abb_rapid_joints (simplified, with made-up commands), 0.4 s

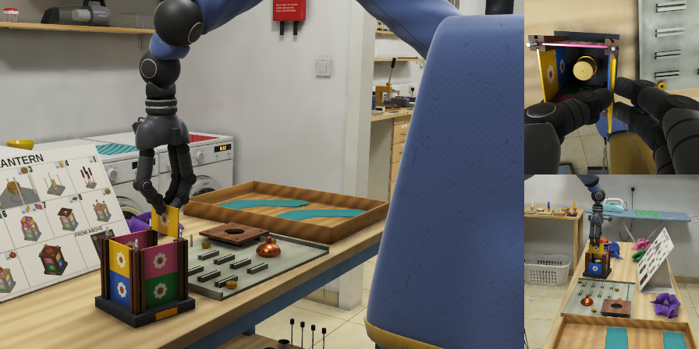R joints 129 8 -118 111 -59 28 -70, 643 86 206, 0 -4 -100, -17 -98 4, 0, tips 0 -10 176, 15 10 178, -15 10 178. Torso joints 626. Camera -242 975 506, 58 -79 -19, -80 -59 2
MoveAbsJ [128.6,8.2,-118.4,110.7,-58.5,28.4,-70.0], v10, fine, tool0;
g_MoveTo 0.0;
Set_thumb [0.0,-10.4,176.0];
Set_index [15.2,9.5,178.0];
Set_middle [-15.2,9.7,177.7];
Set_torso [625.9];

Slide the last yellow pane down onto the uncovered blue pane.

MoveAbsJ [127.8,8.1,-118.6,110.9,-58.3,27.5,-69.8], v30, fine, tool0;
g_MoveTo 0.2;
Set_thumb [0.0,3.8,169.6];
Set_index [15.2,-0.9,173.4];
Set_middle [-15.2,-1.5,172.7];
